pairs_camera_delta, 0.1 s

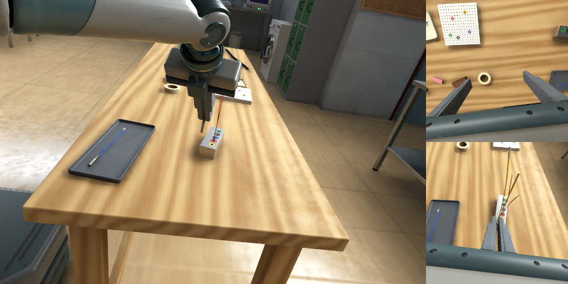R -17 -64 635, 0 43 90, 96 25 -12, 5. L -64 -335 928, -16 86 48, 3 49 -87, 128. Camera 381, 16 -86 -48

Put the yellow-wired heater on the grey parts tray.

R: position x=-48 y=+4 z=-27 rotation rx=-11.7 ry=-4.4 rz=+0.7 grip=+2 | L: position x=+0 y=+0 z=+0
